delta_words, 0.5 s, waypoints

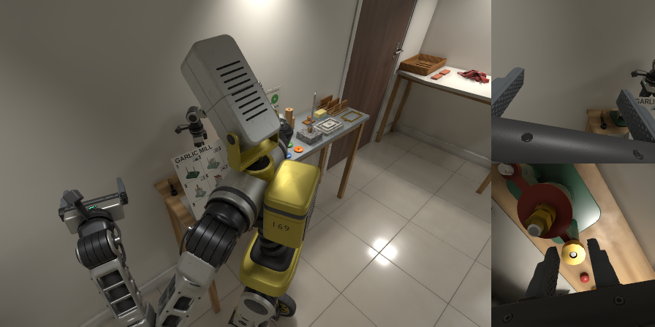R -252 765 1043, 0 100 1, -27 -1 96, 34. L -404 459 477, -47 7 88, 88 8 46, 110. Base. Camera 898, -2 63 78, 100 3 0

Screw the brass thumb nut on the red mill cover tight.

R down 1 away 1 ccw 35 L right 0 B500500500
